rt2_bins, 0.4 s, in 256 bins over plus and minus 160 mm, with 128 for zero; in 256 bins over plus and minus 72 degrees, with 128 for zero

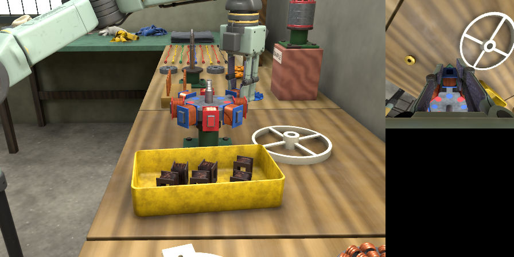R 721 205 110, 0 0 -100, 80 -60 0, 29. Base. Camera 708 -534 328, -12 92 -38, 99 12 -1

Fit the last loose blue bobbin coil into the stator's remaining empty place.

0 119 116 128 128 128 128 212 128 128 128
